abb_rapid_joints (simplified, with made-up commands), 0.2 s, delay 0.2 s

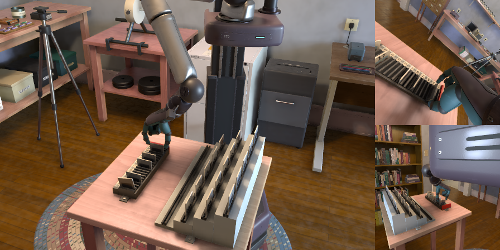R joints 57 84 42 97 70 -75 -23, 414 -265 61, 0 0 -100, -32 -95 0, 34, tips 15 14 125, 15 79 125, 6 45 63, -10 43 56, -22 42 51. Torso joints 877. Base. Camera 1408 -150 720, -86 -1 -51, -2 100 2
MoveAbsJ [56.9,84.5,41.8,97.0,69.9,-74.7,-22.6], v10, fine, tool0;
g_MoveTo 33.7;
Set_thumb [15.1,13.5,124.6];
Set_index [15.0,79.2,125.4];
Set_middle [6.3,45.3,63.0];
Set_ring [-10.1,43.1,56.2];
Set_little [-22.1,42.1,51.2];
Set_torso [877.3];
Set_base [0.0,0.0,0.0];

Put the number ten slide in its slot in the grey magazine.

MoveAbsJ [56.1,75.6,43.4,113.5,60.3,-72.8,-28.1], v400, fine, tool0;
g_MoveTo 34.6;
Set_thumb [15.0,13.3,124.5];
Set_index [15.0,80.5,125.4];
Set_middle [6.3,45.1,69.8];
Set_ring [-10.1,41.5,61.9];
Set_little [-21.2,38.6,55.2];
